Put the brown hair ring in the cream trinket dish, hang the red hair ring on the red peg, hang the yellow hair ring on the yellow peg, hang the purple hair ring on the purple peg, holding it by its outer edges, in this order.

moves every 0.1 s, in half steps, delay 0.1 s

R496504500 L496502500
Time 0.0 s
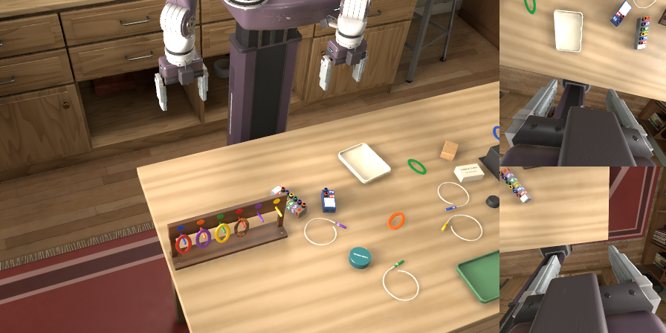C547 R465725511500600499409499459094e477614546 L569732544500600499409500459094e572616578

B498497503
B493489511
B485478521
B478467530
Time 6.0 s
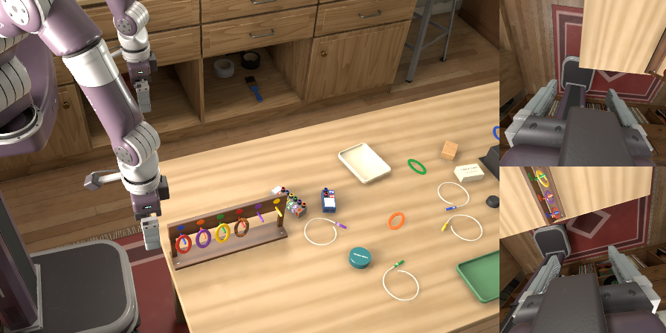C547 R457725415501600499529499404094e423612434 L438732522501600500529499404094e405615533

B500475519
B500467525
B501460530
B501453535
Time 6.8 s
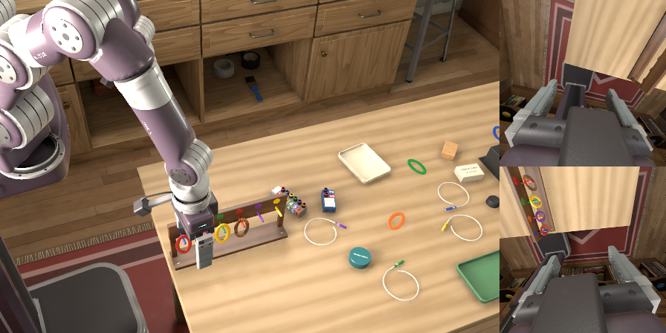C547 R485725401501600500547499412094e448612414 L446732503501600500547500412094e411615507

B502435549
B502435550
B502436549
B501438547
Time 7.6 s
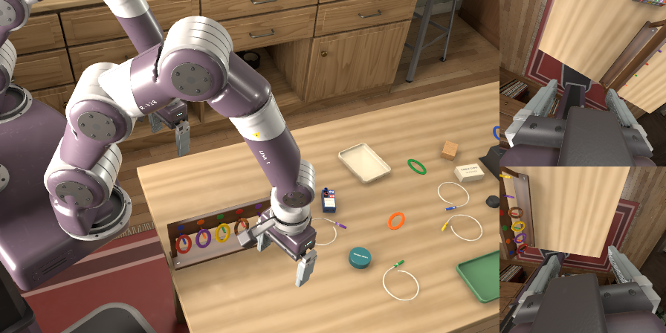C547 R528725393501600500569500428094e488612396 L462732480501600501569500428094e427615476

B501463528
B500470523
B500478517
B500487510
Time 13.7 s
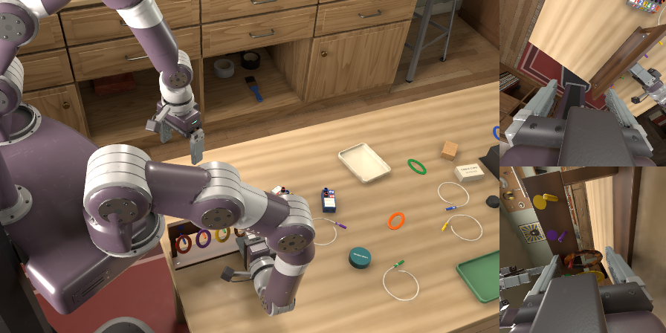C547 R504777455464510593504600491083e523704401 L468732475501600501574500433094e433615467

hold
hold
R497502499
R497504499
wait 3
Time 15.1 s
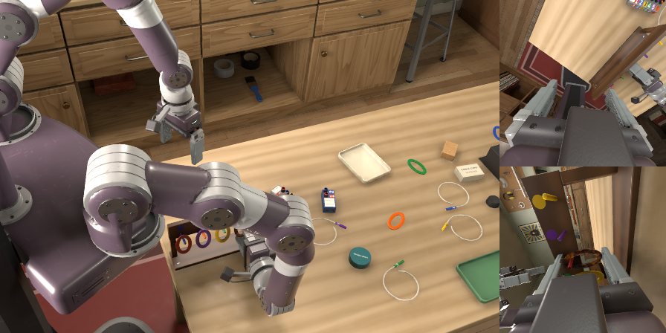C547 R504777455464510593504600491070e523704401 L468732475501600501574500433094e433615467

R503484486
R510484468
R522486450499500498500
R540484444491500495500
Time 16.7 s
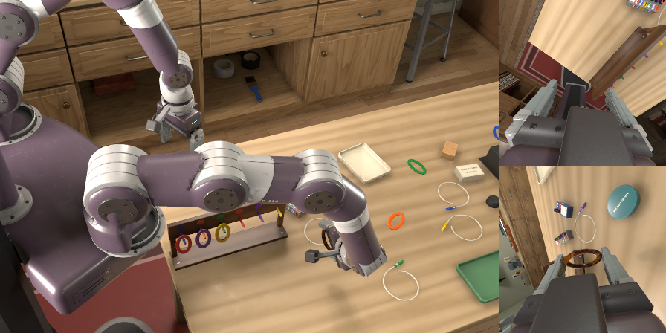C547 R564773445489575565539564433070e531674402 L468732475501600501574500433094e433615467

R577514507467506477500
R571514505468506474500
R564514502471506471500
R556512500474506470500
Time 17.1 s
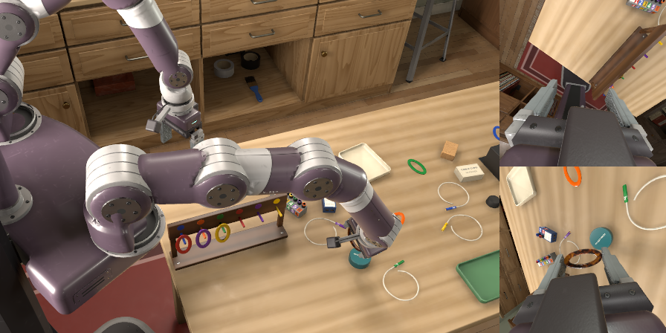C547 R579776446506588547545539420070e530675409 L468732475501600501574500433094e433615467

R550510501475506467500
R543510499475504467500
R534506499478502468500
R525504498481502471500
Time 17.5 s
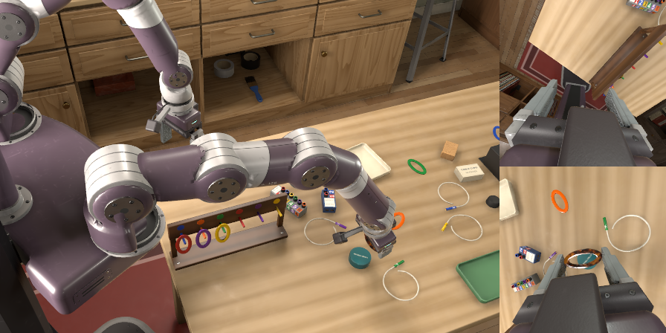C547 R590777446528591531549514414070e529674415 L468732475501600501574500433094e433615467

R518502497486502476500
R510502498489502483500
R504502498494500490500
R499502498496500495500
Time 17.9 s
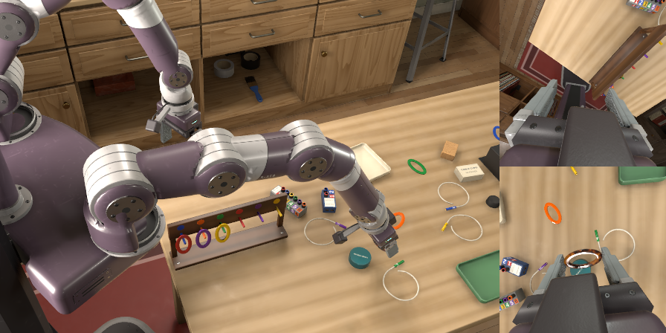C547 R593777446540589523549501413070e528674418 L468732475501600501574500433094e433615467

hold
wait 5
R496500500
hold
hold
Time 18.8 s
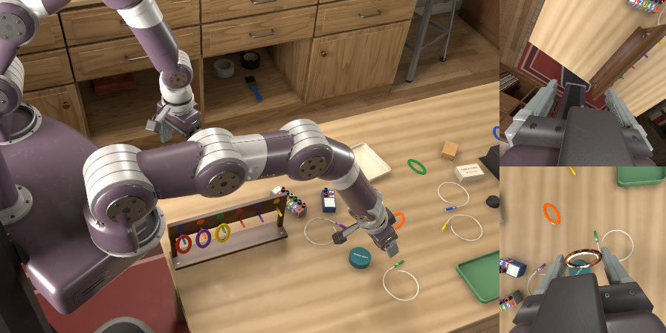C547 R593777446541589523549500413070e527674418 L468732475501600501574500433094e433615467

hold
B502498504
B508494516
B517488532
R501504502500500500500 B526483547
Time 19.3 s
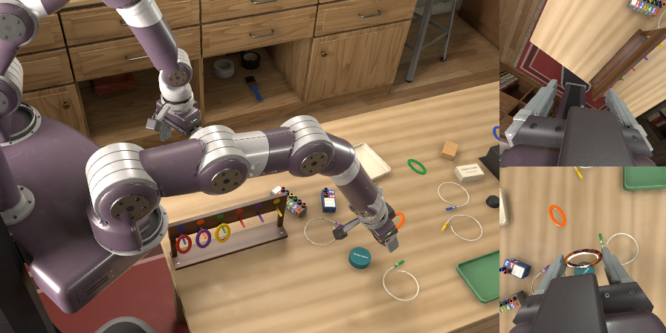C547 R595776455540588525553500415070e531674425 L468731478501600501577500437094e435615469

R503506503 B532480559
B536478567
B538477569
B537477567
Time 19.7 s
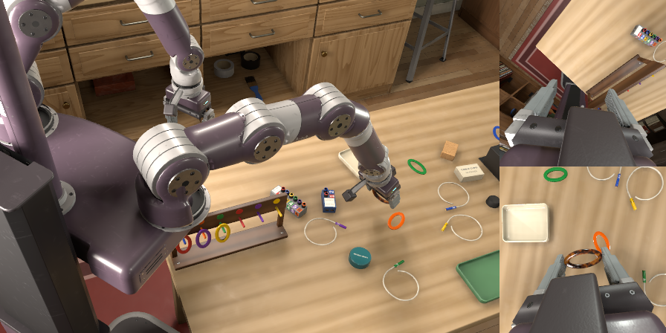C547 R601777496534589532568500427070e543674454 L472732495501600501588500452094e440615479

B532480560
B526484549
B518488535
B509493518
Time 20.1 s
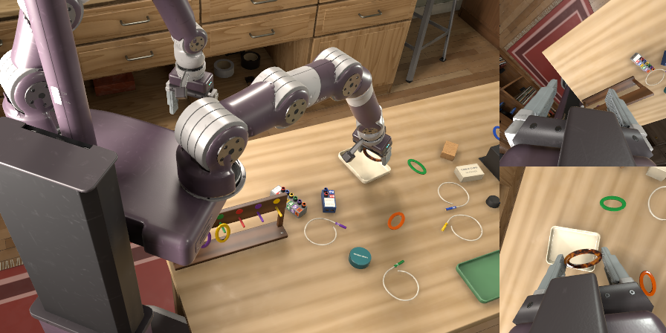C547 R599777528529589536578500437070e548673478 L472732508500600501594500466094e442615487

hold
hold
hold
hold
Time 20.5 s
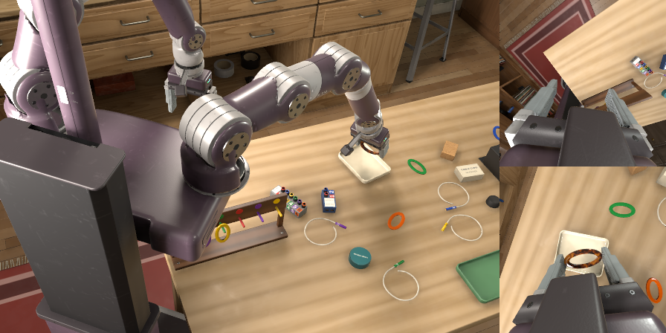C547 R598776529529588537579500438070e549673479 L471731508501600501594500467094e442615487

hold
hold
hold
hold
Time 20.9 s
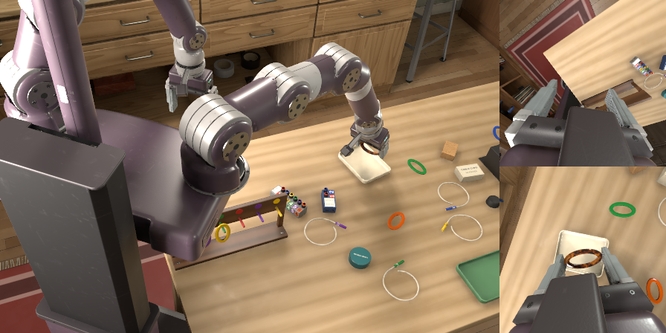C547 R599777530529589537579500438070e549674479 L472732509500600501594500467094e443615488

hold
R496510500
R498524505
R498542512
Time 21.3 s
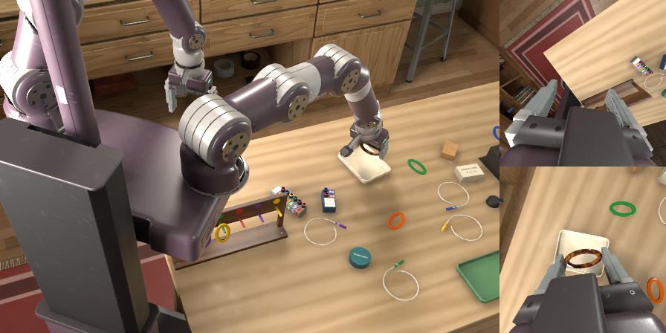C547 R598779530529589537579500438070e548676479 L472732508501600501594500467094e443615488

R500554515
R499560513
R500554511501498497500
R498542505
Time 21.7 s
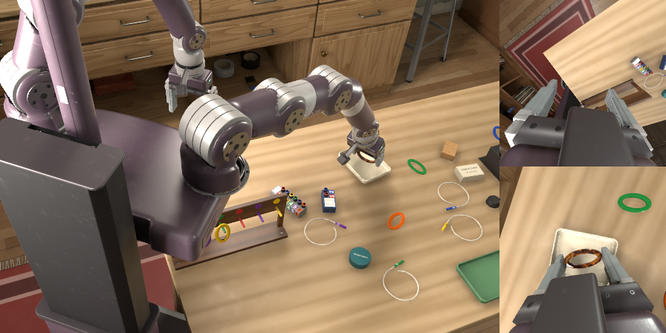C547 R599792533529589536579500439070e546692478 L472732509501600501594500467094e443615488

R499526503
R500514500
hold
hold
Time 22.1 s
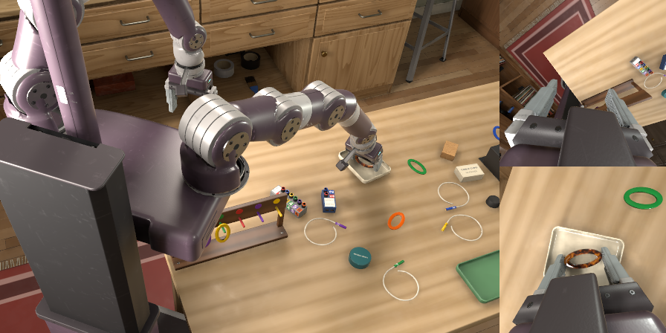C547 R599794533529588537579500439070e544697477 L472732508501600501594500467094e443615488

R497502499500500500510
R497502499500500500509
hold
hold
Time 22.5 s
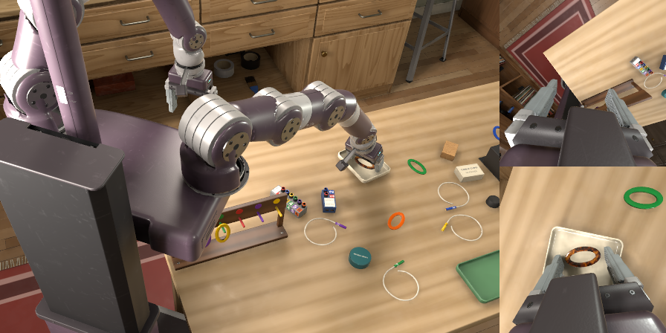C547 R599794533529588537579500439079e544697477 L472732509501600501594500467094e443615488

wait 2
R499492498
R499480498
R499460498
R496446495
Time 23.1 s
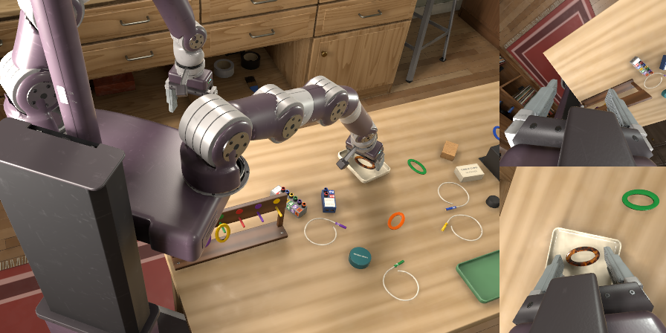C547 R599790533529588537579500439079e546691478 L472732509500600501594500467094e443615488

R493438494
R492440490
R492454490
R494470492
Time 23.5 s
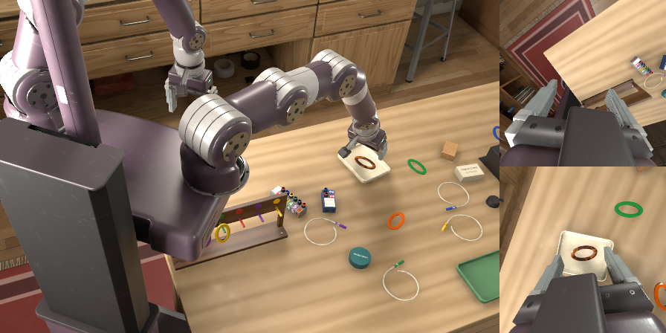C547 R598778532529588537579500439079e548676480 L472732508500600501594500467094e443615488

hold
R497496497
hold
hold
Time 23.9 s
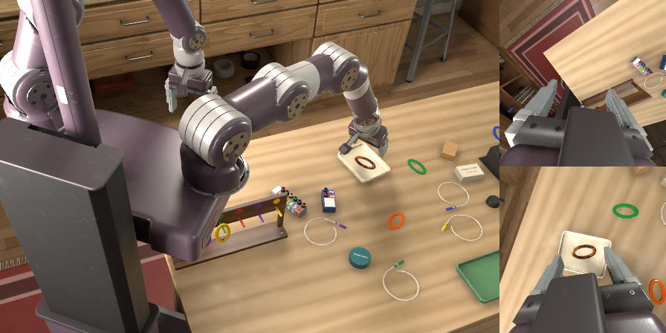C547 R598777531529588537579500439079e548674480 L472732509501600501594500467094e443615488

B500500499
B495504491
R497500497 B487510475
B479517458
B472522445
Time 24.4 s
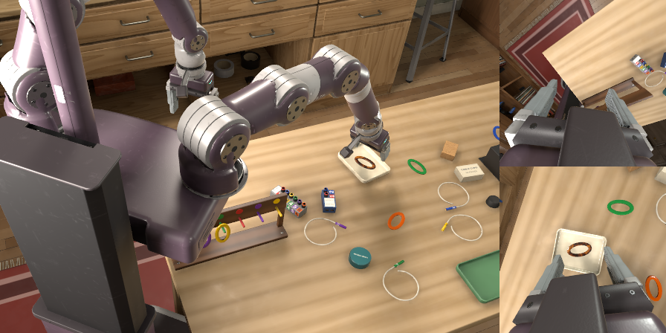C547 R600778522530589535576500435079e546673469 L473732505500600501593500462094e441615484

B468526437
B467527434
B469526437
B474522446
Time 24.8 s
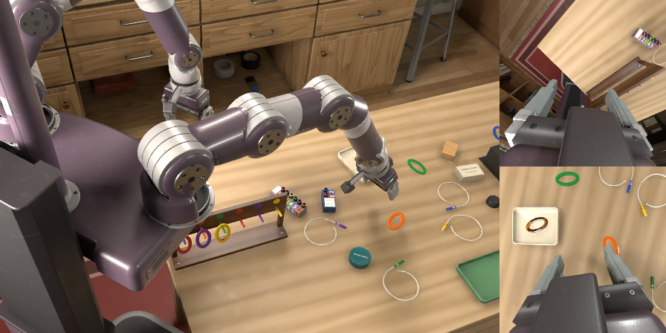C547 R598776481537588530563500422079e537674440 L470731488501600501584500446094e437615474

B480516460
B489509477
hold
hold
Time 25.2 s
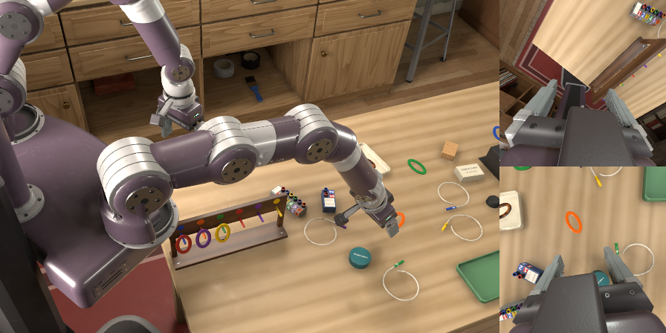C547 R594776460540588526555500416079e531674428 L468731480501600501578500437094e435615470

hold
hold
hold
hold
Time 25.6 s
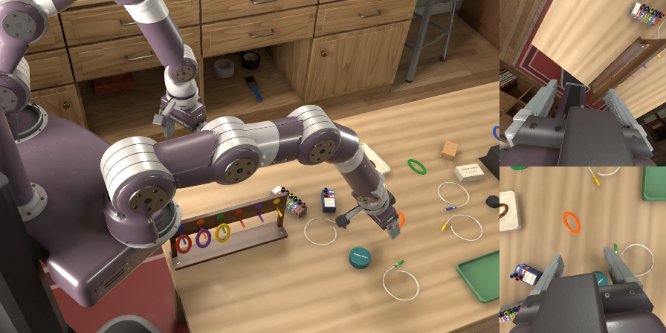C547 R596777461539588525555500416079e531674428 L469732481501600501578500438094e435615470

hold
hold
hold
hold
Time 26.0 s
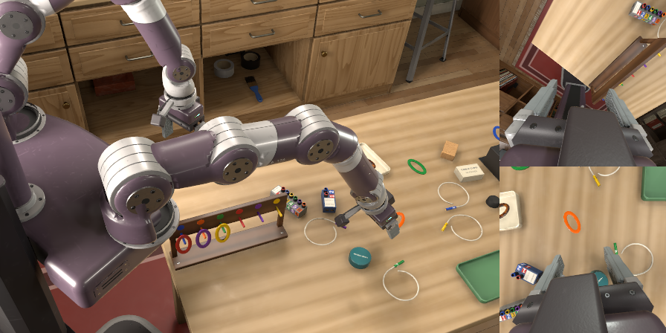C547 R595777461539588526555500416079e531674428 L469732481501600501578500438094e435615470

R490498496502498504505
R481498491501498508500
R472496486502496514500
R459496480502494521500
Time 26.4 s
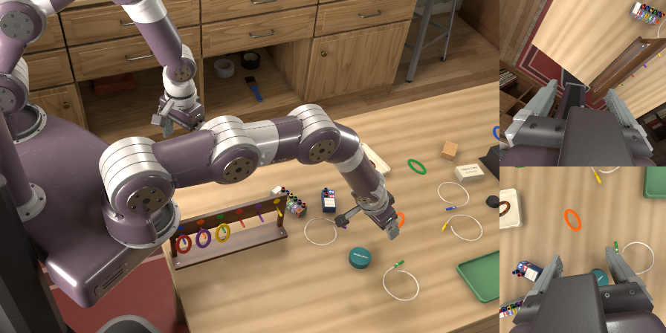C547 R593776460535590527556503417084e532672427 L469732481501600501578500438094e435615470

R443496472503492527500
R429496465503490533500
R417494461506490536500
R410494460511490537500
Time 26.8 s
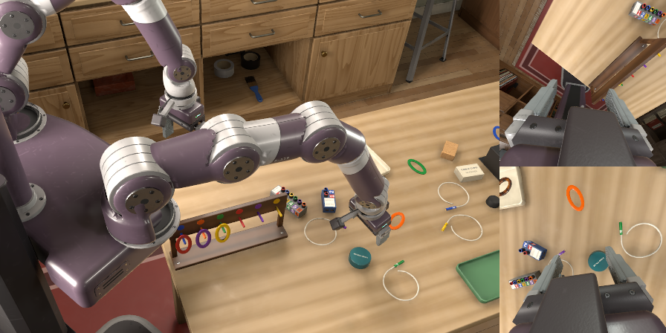C547 R581775454515594530559516421084e534666422 L469732481501600501578500438094e435615470

R401492461514492538500
R398490463515494537500
R394488464519494535500
R392486465525496533500
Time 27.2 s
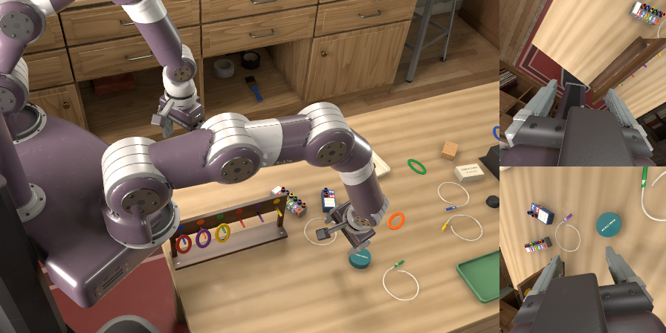C547 R561774446489591540556539427084e535661413 L469732481501600501578500438094e435615470

R390486466526498530500
R388484466528500530500
R387486469530504526500
R388488471532506524500
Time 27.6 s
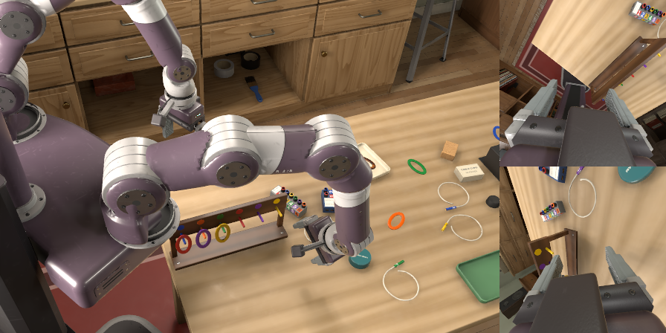C547 R539770438471577556545563437084e536661402 L469732481501600501578500438094e435615471

R389490473532504524500
R390492475531504522500
R387496478531506522500
R388498482531506522500
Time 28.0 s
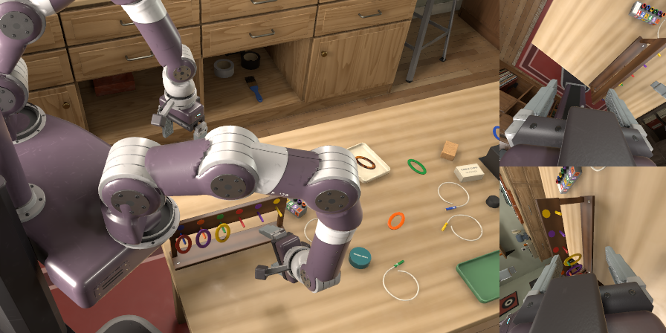C547 R516768433463557573532582452084e535670388 L469732481501600501578500438094e435615471

R387500484531504522500
R388502491531504522500
R391508498531506522500
R395512503530506520500
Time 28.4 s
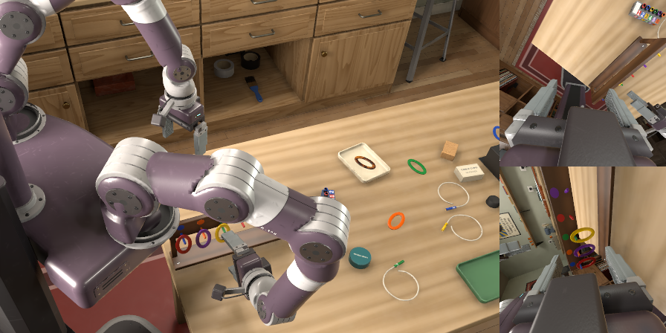C547 R492768430459532585516595472084e529687374 L469732481501600501578500438094e435615471

R411516509526508515500
R430518514519510509500
R452516514513508505500
R470512510508504503500
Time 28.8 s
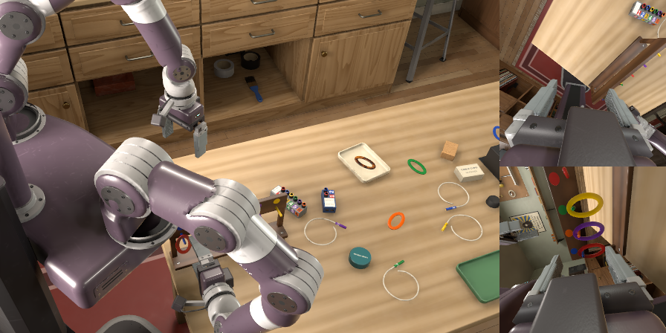C547 R475771432463512592505599489084e519704366 L469732480501600501578500438094e435615471

R484508504
hold
R498504501498500501500
R498502501
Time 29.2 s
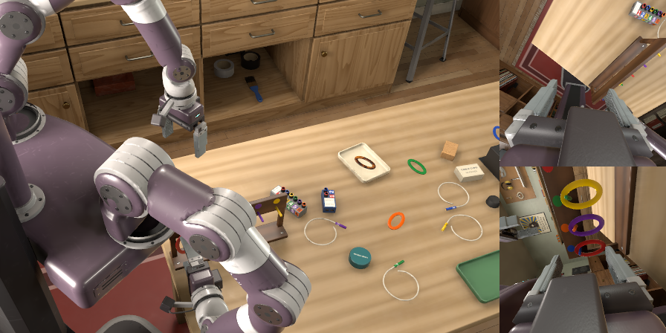C547 R472773433464510593504600491084e518706366 L469732481501600501578500438094e435615471

R496502502
R494508507
R490514517
R486520528
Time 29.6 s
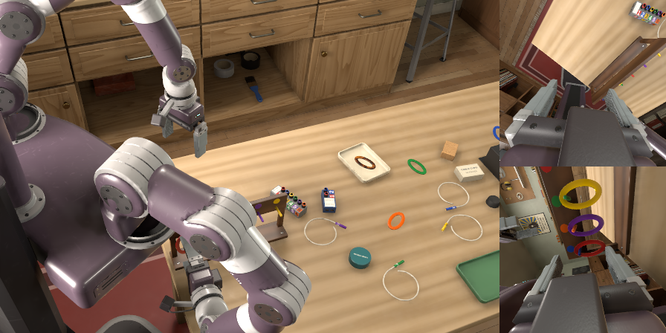C547 R472774434464510593503600491084e518708368 L469732480501600501578500438094e435615471

R484522535
R485518532
R488512522
R492508512
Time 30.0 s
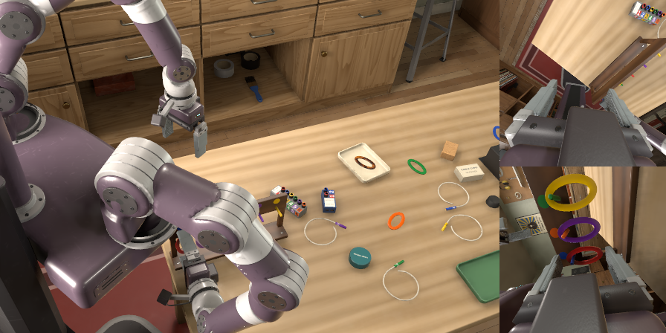C547 R469777441464510593503600491084e519712378 L469732481501600501578500438094e435615471

R497504503
hold
hold
R497502499500502500483
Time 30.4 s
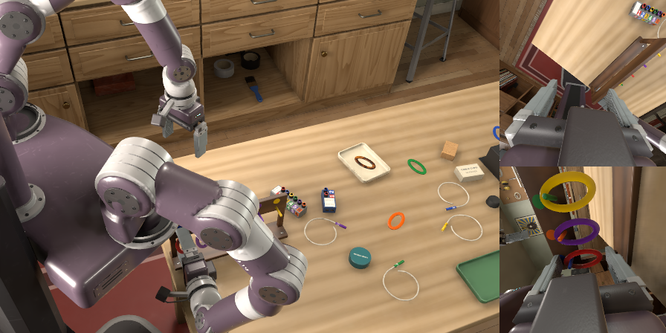C547 R469777442464510593503600491084e519712379 L469732480501600501578500438094e435615471

hold
hold
R498502501
R498502501500500500496
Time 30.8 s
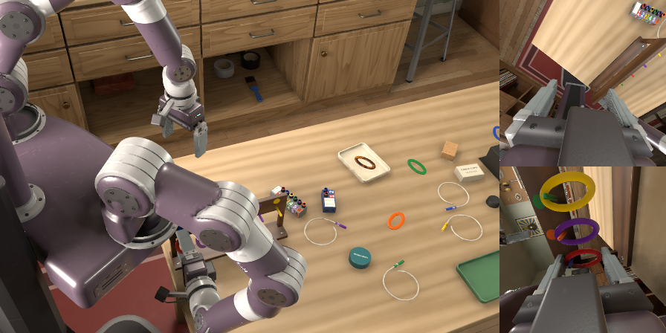C547 R469777442465510593503600491070e519712378 L469732481501600501578500438094e435615471

hold
hold
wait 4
R501494497
R502486490
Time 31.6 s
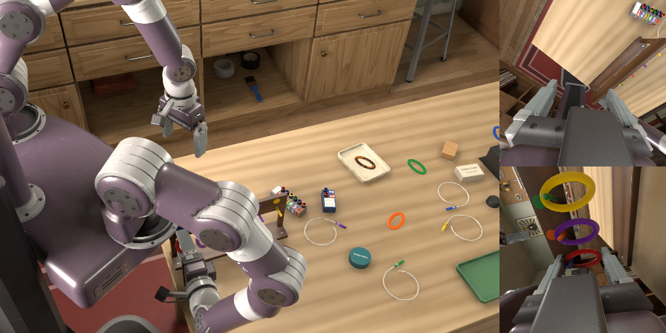C547 R469777442465510593503600491070e519712378 L469732481501600501578500438094e435615471

R510486472
R521490457
R546494464
R567496485
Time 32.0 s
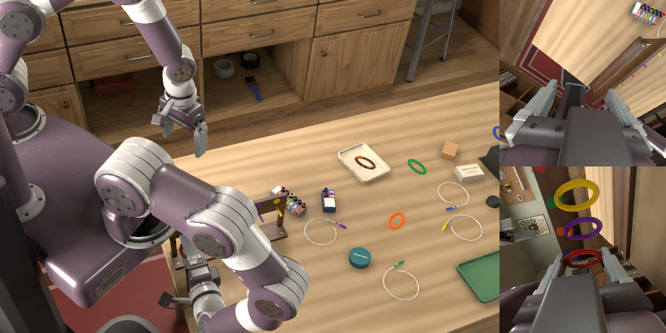C547 R474774434465510593503600491070e519707369 L469732480501600501578500438094e435615471

R583500513
R591502531500500500500
R594502539
R590500538
